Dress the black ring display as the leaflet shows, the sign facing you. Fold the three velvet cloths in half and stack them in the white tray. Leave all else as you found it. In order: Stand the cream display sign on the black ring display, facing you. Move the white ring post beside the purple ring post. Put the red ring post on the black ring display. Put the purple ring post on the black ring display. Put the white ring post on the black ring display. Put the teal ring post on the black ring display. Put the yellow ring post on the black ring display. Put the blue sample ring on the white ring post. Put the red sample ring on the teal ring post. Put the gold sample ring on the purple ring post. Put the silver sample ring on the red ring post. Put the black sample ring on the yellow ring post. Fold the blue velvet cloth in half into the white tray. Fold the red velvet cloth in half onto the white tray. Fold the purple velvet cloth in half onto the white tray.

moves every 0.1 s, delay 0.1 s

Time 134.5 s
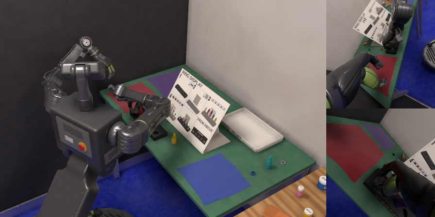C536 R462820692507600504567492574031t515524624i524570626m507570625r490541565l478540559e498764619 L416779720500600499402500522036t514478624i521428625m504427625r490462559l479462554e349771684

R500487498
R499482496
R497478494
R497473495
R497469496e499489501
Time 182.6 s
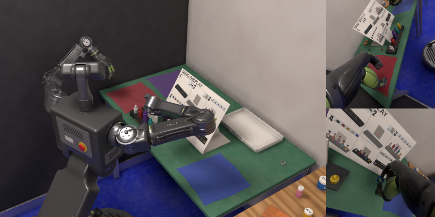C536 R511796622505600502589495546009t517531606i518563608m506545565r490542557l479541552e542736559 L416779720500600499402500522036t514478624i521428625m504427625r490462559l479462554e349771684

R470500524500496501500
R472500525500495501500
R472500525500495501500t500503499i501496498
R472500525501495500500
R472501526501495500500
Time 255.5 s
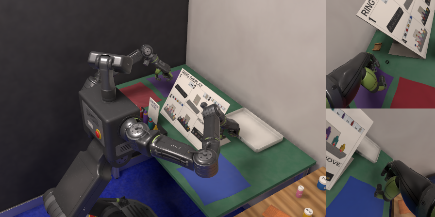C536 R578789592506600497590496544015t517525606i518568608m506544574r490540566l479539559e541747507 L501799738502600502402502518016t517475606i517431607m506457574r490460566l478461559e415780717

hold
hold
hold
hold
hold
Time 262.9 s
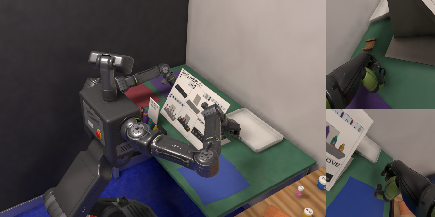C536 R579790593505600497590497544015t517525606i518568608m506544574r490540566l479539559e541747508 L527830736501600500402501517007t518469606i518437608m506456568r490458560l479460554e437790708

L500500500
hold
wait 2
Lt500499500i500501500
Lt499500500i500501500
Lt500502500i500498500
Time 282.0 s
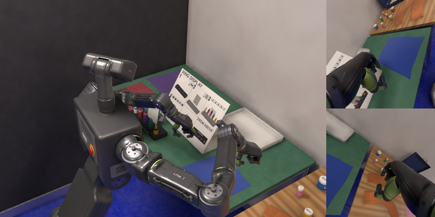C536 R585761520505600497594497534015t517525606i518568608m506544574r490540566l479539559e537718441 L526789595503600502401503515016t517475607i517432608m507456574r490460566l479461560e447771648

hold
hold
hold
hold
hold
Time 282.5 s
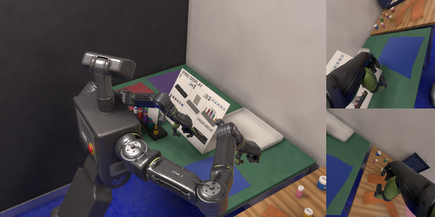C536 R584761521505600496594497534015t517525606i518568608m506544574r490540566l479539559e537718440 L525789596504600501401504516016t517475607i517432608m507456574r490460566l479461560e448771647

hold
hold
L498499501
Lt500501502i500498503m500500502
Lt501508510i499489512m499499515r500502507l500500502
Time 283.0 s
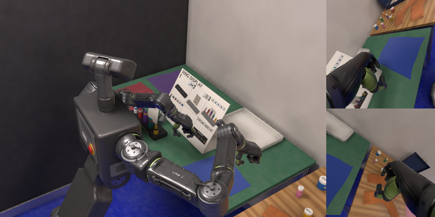C536 R584761521505600496594497534015t517525606i518568608m506544574r490540566l479539559e537718440 L526789596504600501401503516016t517475607i517432608m507456574r490460566l479461560e448771647

R499499499 Lt501520517i500475517m498481539r499495532l501503517
Lt501530514i504469511m498451546r495465552l498485541
Lt499528506i504480504m499442532r499442544l493451544
Lt498517500i504489499m500464512r498445521l492438523
Lt497507498m500482500r500471503l494454501
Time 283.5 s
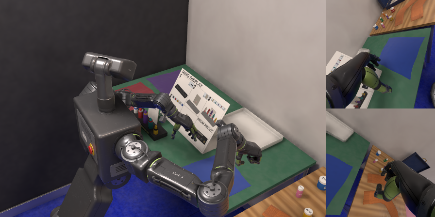C536 R584761521505600496594497534015t517525606i518568608m506544574r490540566l479539559e537718440 L526789595504600501401503516093t517509624i520397625m504405626r488417622l475431609e448771647

Lt498502499m500492499r500487499l499479494
Lr500492499l500492496
Ll501496498
Rt500498503i499503504m500500503
Rt501491511i499513513m499503518r500498507l500500502
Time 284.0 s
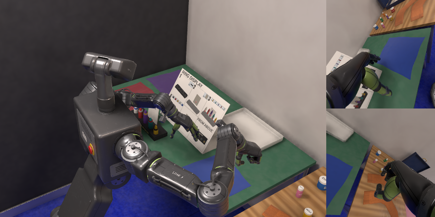C536 R584761521505600496594497534016t517525607i518568608m506544574r490540566l479539559e537718440 L526789596504600501401503516096t515512623i521394624m504394625r488393622l472397603e448771647

Rt502477517i501526517m498522541r499505532l501498521
Rt499469513i502528511m498544544r496537553l498517544
Rt498474505i501522502m499553530r497563544l493552543
Ri503510499m500539511r499559520l491562520
Rt498494499i503504499m500521501r501528503l495541500
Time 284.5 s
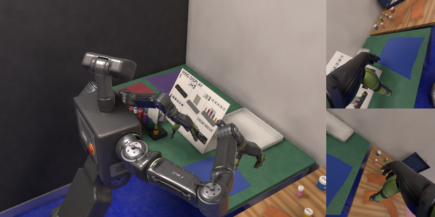C536 R584761521505600496594497534092t516492624i518604625m504592626r486586623l474573610e537718440 L526789596504600501401503516096t515512623i521394624m504394625r488393622l472396602e448771647

Rm500509499r501512498l500516495
Rl501507496
Rl500505497
Rl500504498
L499499500
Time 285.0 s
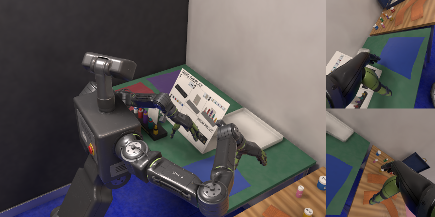C536 R584761521505600496594497534096t515488623i521606624m504606625r488607622l472601604e537718440 L526789596504600501401503516096t515512623i521394624m504394625r488393622l472396602e448771647

L500500497499500500500
L503500491498499500500e508496500
L505501484496499501500e514491501
L507502479495498502500e518488500
L508504475495498503500e522486499
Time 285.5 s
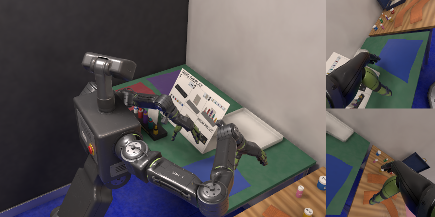C536 R584761521505600496594497534096t515488623i521606624m504606625r488607622l472604602e537718440 L528790590502600497401503514096t515512623i521394624m504394625r488393622l472396602e451770647

L509505473495497503500e525483498
L509508472495496503500e528479498
L508510474496494504500e529475498
L507513478497493505500e529471497
L507515483498492504500e529467495
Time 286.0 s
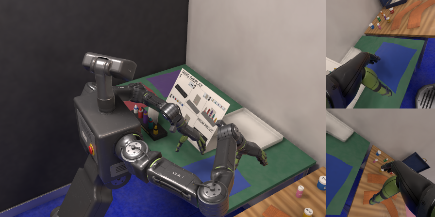C536 R585761521505600496594497534096t515488623i521606624m504606625r488607622l472604602e537718440 L533795576496599489400496506096t515512623i521394624m504394625r488393622l472396602e465760646

L508517490500490504500e528464494
L508518499502489503500e526463492
L509518507503488502500e523462491
L510516516504486501500e520463490
L512512523505486500500e517462490
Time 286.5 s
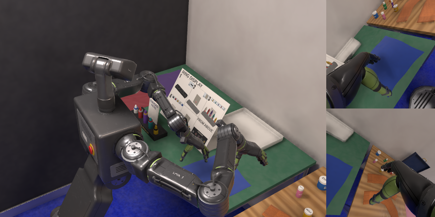C536 R585761521505600496594497534096t515488623i521606624m504606625r488607622l472604602e537718440 L538805574492599490401490486096t515512623i521394624m504394625r488393622l472396602e479741642

L513509528505486498500e513464491
L512505530505487497500e511468490
L511502530505488497500e508471491
L510499528504490497500e507475490
L508497523504493497500e505482492
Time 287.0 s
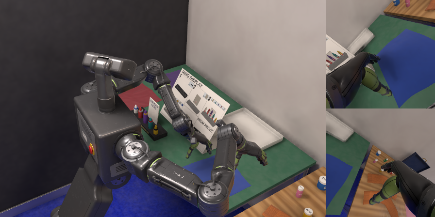C536 R584761521505600496594497534096t515488623i521606624m504606625r488607622l472604602e537718440 L545809589497600497408496462096t515512623i521394624m504394625r488393622l472396602e486723637

L505497516503495498500e503490495
L502497508e501495498
L500499503500499499500e502499497
Le502500497
hold
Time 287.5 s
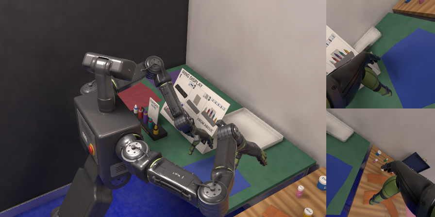C536 R584761521505600496594497534096t515488623i521606624m504606625r488607622l472604602e537718440 L548808595500600500410500456096t515512623i521394624m504394625r488393622l472396602e487717635

hold
hold
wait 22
R497505504501499500500t500508502i500496502m500496500r500495500l500497502 Lt500492502i500506501m500505500r500505500l500503502e499505502
R495513508501499501500t500516501i500488501m500488499r500488500l500491505 L498499500t500483502i500516501m500512500r500512500l500509505
R493522513501498501500t500515501i500486501m500488500r500488500 Lt500484501m500512500l500508504e498508504
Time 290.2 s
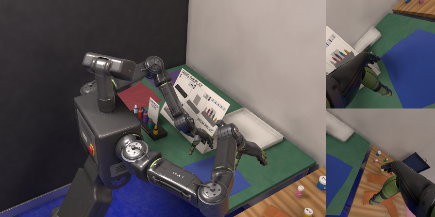C536 R584762521505600497594497535096t515490623i521605625m504605625r488605622l472604603e537718440 L548808595500600500410500456096t515511623i521396625m504395625r488395622l472396603e487717635

R493528516502497501500t500510500i500489500m500488500r500488500l500491504 Lt500489500i500511500m500512500r500511500l501509504e497509505
R492531517503496502500t500511500i500489500m500487501r500488500l501490503 Lt500490500i500512500m500512500r500511500l501509503
R492531516503497502500t500512500i500489500m500488500r500488500l501490502 Lt500488500i500512500m500512500r500511500l500508502
R492530516503497502500t500510500i500489500m500488500r500489500l500493501 Lt500495500i500505500m500512500r500511500l500512501
R491531516503497502500t500503500i500499500m500499500r500495500l500494500 Lt500497500i500504500m500505500r500505500l500505500
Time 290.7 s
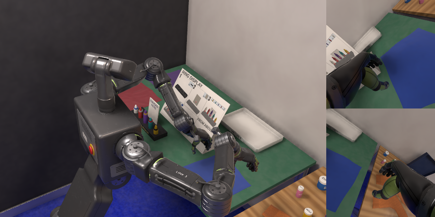C536 R581777529502600500592498540057t515512625i521584626m504584626r488585622l473587609e541722444 L548808595500600500410500456056t515488625i521419625m504416625r488414622l473412609e486720637

R491531517503497501500t500501500i500496500m500496500r500496500 Lt500498500m500504500r500505500l500504500
R492531517502497501500t500501500i500498500m500499500l500496500 Ll500502500
R492531517502496502500t500506499i500495499m500497499e509508515 Li500502500
R492530517503496502500t500502500i500499500e508510515 L498499500501500500500t500494499i500504499m500503499
R492530516503497501500t500499500m500499500 Lt500499500i500499500m499500500l500501500
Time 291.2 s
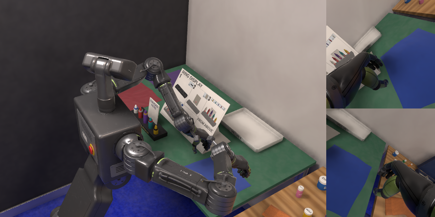C536 R577795538498600505589500545045t515517625i521577625m504578625r488577622l473580609e545728451 L548808595500600500410500456046t515484625i521423625m504423625r488422622l473420609e486720637

R491530515503497501500t500498500 L498499500i500498500
R493524513502497501500 Lm500499500
R495517510502498501500
R497508506
hold
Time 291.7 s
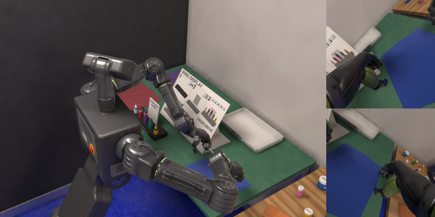C536 R574809546495599509587500550045t515517624i521577626m504577625r488577622l473580609e548735457 L547808595500600501410500456045t515483625i521423625m504423625r488422622l473421609e486720636

hold
hold
hold
R499504500 L499504500e499507502
R499510499 L500510500e500517502
R499517499 L501517499e499523501
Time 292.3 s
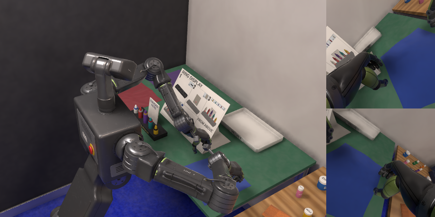C536 R574810546495599509587500550045t515517624i521577626m504577625r488577622l473580609e548735457 L547809595500600501410500456045t515483625i521423625m504423625r488422622l473421609e486721637

R500521499 L501521499e501524498
R500524498 L501524498e499527499
R500522499 L502521498e497530499
R499520499 L501520499e496529499
R499517500 L500517500e495526499
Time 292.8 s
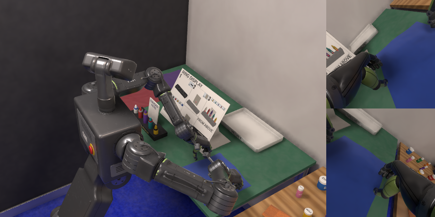C536 R574822545495599509587500550045t515517624i521577626m504577625r488577622l473580609e548741459 L549820594500600501410500456045t515483625i521423625m504423625r488422622l473421609e486735636

R499511499 L499512500
R499505500 L499506500
R499504500 L499504500
R499503501 L499504500
R499502501 L499503500
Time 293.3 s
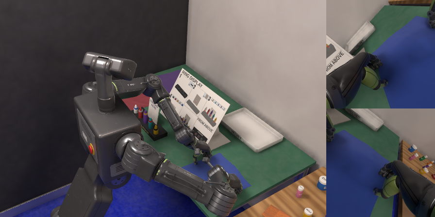C536 R574828545495599509586500550045t515517624i521577626m504577625r488577622l473580609e547744461 L549826594500600501410500456045t515483625i521423625m504423625r488422622l473421609e484742636

R499502500 L498502500
R498501500
R498501500
Rm500501501
hold
Rm500502501
L499500501
L499501500
L499501500
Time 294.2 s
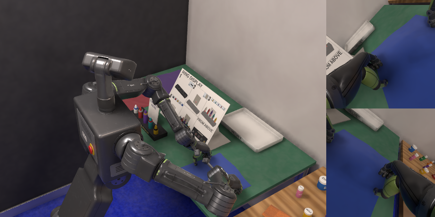C536 R575829545495599509586499550045t515517624i521577626m504576625r488577622l473580609e547744461 L549828594500600501410500456045t515483625i521423625m504423625r488422622l473421609e484743635

Rm500502501 L499502500
Lm500500501
Lt500500499
Rm500503501
hold
Rt500505500i500495500m500497501r500495500l500496500 Lt500496500i500505500m500505500r500506500l500505500
Rm500496501 L498501500
Ri500494500m500495500r500495500l500496500 Lr500506500l500505500
Rt500504500i500494500m500495500r500495500l500496500 Lt500497500i500505500m500505500r500506500l500505500
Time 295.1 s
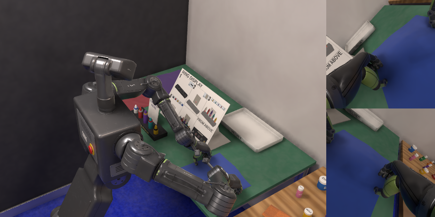C536 R575829545496599510586499550038t515521624i521573626m504574625r488573622l472576609e548744461 L550828594501600501410501456039t515481624i521427625m504426625r488427622l472425609e484743635

Rt500504500i500494500m500495500r500495500l500495500 Lt500497500m500505500r500506500l500505500
Rt500504500i500494500m500499500r500495500l500495500 Lt500496500i500505500m500501500r500506500l500505500
Rt500504500i500494500r500495500l500495500 Li500505500r500506500l500505500
Rt500504500i500494500r500495500l500495500 Lt500496500i500505500r500506500l500505500
Rt500504500i500494500m500499500r500495500l500495500 L497501500i500505500r500506499l500505500
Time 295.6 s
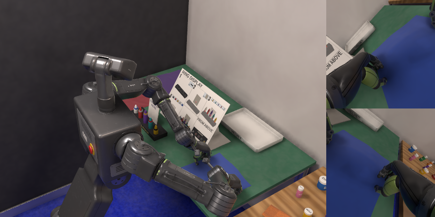C536 R575829545496599510586499550028t515526624i521563626m504574625r488565622l472569609e548744461 L550828594501600501410501456033t515477624i521432626m504427625r488437622l472433609e484743635

Rt500504500i500494500m500499500r500495500l500495500 Lt500496500i500506500r500506499l500505500
Rt500504500i500494500r500495500l500494500 Lt500496500i500502499r500506500l500505500
Rt500504500i500493500r500495500l500494500 Lt500496500i500502499l500506500
Rt500504500i500493499m501500500r500495500l500494500 Lt500496500r500505500l500506500
Rt500504500i500493498r500495500l500494500 Lt500496500r500505500l500506500
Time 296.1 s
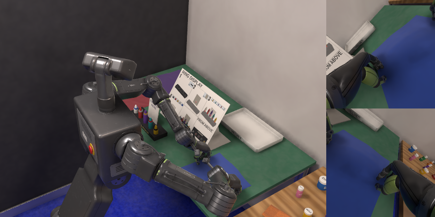C536 R575829545496599510586499550017t515532624i521554626m504575625r488557622l472560609e547744461 L550828594501600501410501456026t515471624i521433626m504427625r488445622l472442609e484743635

Rt500504500i500494498r500495500l501494500 Lt500496500i500501500r500505500l501506500
Rt499505500r500495500l501494500 Lt500496500r500505500l501506500
Rt499505500r500495500l500494500 Lt500496500l501505500
Rt500493500i500507502m500490501r499507500l499503500 Lt500510500i500496499m500502500r499490501l498495501
R497500500498500500500t500476499i501530502m500502501r500527500l500528500 L497500499500501501500t500523500i500483499m500490500r500465500l499469500
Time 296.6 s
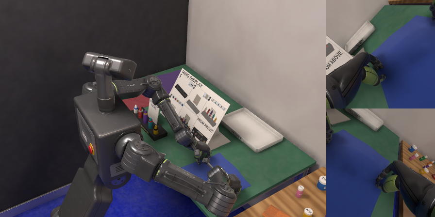C536 R575829545495599510587499550010t515536625i521548625m504575625r488550622l472550610e547744461 L550828594501600501410501456021t515465624i521432626m504427625r488452622l473450610e484743635

R497499500497499499500t500470498i500529501m500507500r500531500l499529501 L497499499500502500500i500481499m500488500r500468500l499471500
R496499499497498498500t500481499m500510499l500521500 L498498500t500517500i500488500m500487500l501479499
R497498500498498497500t500494500i499511499m500509500r500510499l502511498 L499497500501501500500t500507500i500498500m500491500r500493499l502490498
R498497501498499497500i500506499m500504499 L498496499501502500500t500502500i500502501m500497500r500498499
R498497500497499498500t500502500m500500499r500501500l501504499 L498496499t500499500i500503500m500503500
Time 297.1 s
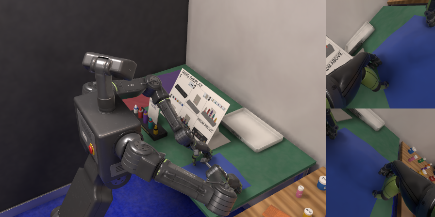C536 R574829545499600506585498552057t515510624i521580626m504584625r487582622l472582610e548744462 L549827594500600502409501458061t515490624i521416625m504413625r487418622l472417609e484743636

R498497500m500498500 L498497501501501499500m500505500
Li500501500
L499499500500500500500
hold
L499499500
